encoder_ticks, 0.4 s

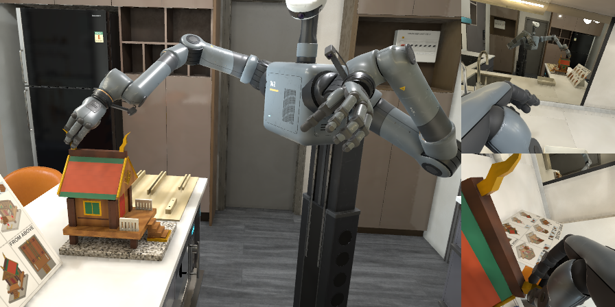R joints 104 49 -113 84 77 -16 -4, 763 -84 1228, 56 -20 -80, 36 93 1, 5, tips 16 35 123, 24 57 125, 6 56 124, -14 42 57. L joints -43 40 81 144 -121 78 -97, 327 492 1363, 76 -3 -65, -15 -98 -13, 96, tips 17 13 122, 29 -106 123, 6 -107 125, -18 -107 121. Torso joints 847. Base. Camera 733 1045 1493, -37 -89 -27, -93 37 3
3227,2602,759,3009,2926,1861,2000,5,16,35,123,24,57,125,6,56,124,-14,42,57,1558,2506,2967,3682,671,2931,950,96,17,13,122,29,-106,123,6,-107,125,-18,-107,121,847,0,0,2048

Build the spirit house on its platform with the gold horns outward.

3233,2599,754,3007,2956,1856,1984,0,24,68,107,22,38,117,6,42,116,-13,42,57,1559,2510,2966,3681,670,2933,952,96,17,13,122,29,-106,124,6,-107,125,-18,-107,121,847,0,0,2048
